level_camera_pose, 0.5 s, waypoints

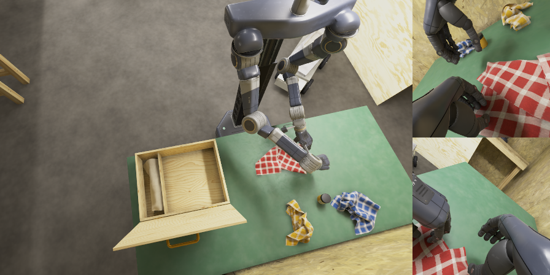R 551 1117 325, 3 100 6, 96 -5 28, 53, tips 15 12 125, 21 81 125, 4 81 125, -13 81 122, -28 83 109. L 516 1194 432, 1 99 -12, -56 11 82, 16, tips 15 -34 123, 21 -65 126, 4 -65 125, -13 -66 122, -27 -68 109. Base. Camera 2060, 0 92 39, 100 0 0
R638779331503600506596495528053t500500500i500500500m500500500r500500500l500500500 L629799358501599488444511582016t500500500i500500500m500500500r500500500l500500500 B500500500

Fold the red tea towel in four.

R638779331502600506596496527053 L629798358501599490444509582029t499513503 B500499500
